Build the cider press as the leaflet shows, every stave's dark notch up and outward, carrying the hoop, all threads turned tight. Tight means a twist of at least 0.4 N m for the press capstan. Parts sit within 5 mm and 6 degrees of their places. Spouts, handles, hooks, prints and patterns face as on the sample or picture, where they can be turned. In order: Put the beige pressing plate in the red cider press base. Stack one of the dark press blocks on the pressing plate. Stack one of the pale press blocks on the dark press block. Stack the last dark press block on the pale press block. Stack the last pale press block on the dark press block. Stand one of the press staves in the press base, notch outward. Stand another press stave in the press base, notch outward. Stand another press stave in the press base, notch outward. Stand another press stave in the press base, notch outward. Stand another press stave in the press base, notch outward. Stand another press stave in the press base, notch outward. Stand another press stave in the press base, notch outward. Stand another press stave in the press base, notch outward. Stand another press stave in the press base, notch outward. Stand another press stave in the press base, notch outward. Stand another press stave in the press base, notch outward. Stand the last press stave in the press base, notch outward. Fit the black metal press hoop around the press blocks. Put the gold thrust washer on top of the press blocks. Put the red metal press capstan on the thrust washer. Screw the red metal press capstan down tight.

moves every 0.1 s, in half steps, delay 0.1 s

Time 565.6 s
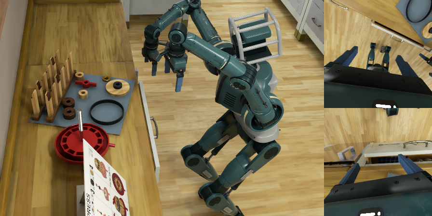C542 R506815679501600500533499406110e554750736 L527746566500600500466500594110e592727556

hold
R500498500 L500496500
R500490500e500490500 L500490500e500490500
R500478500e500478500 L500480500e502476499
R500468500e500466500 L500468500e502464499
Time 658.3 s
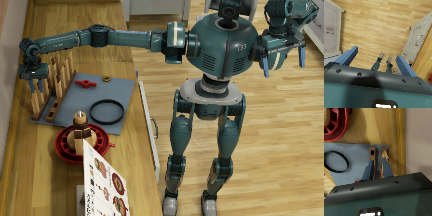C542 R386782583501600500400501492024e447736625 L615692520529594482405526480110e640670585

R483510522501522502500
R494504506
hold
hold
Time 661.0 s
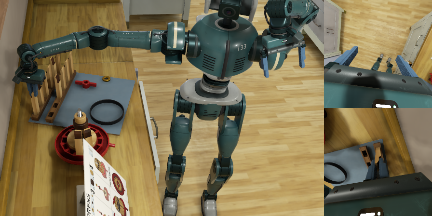C542 R381794589500600500401500514009e447737624 L615692520529594482405526480110e640670585

R502448499
R509440488500496500500
R519440473500488500500
R536452447500474500500
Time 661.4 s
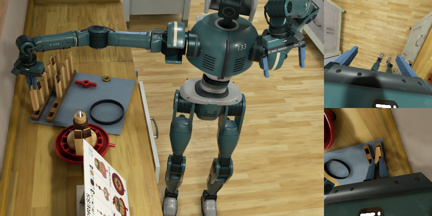C542 R382781588500600500401500511009e447737623 L615692520529594482405526480110e640670585

R551468421500460500500
R560480408500452500500
R564484403499450498500
R563486401499452498500
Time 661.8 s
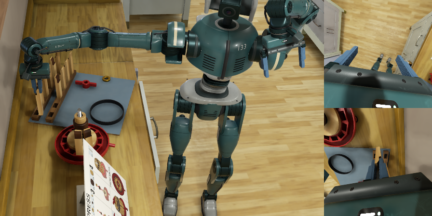C542 R393775571499600500402499481009e448737621 L615692520529594482405526480110e639670585

R564488400500452500500
R563490401500452500500
R564488403499452498500
R564490403499452498500
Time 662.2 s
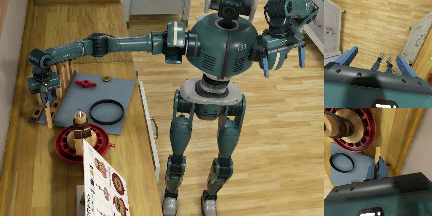C542 R405772552500600500412500452009e449738610 L615692520529594482405526480110e639670585

R564492403500452500500
R567494408500454500500
R569498416500456500500e524492442 Le500500500
R560504435500462500500
